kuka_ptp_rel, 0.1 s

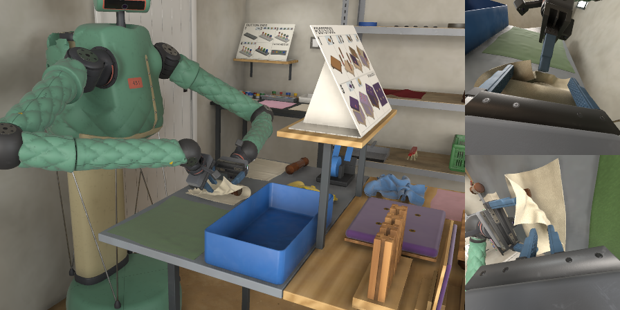R joints 56 66 -77 125 95 -47 49, 579 -175 845, 2 68 -73, -2 -73 -68, 22. L joints 53 39 -82 116 -73 20 -53, 582 -127 851, -3 -97 -26, -100 3 0, 110. Torso joints 662. Base. Camera 1311 -1423 1385, -44 85 -28, 88 47 2

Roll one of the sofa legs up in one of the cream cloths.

R: PTP_REL {A1 0.54, A2 0.94, A3 0.30, A4 0.33, A5 -0.11, A6 -1.40, A7 0.11}
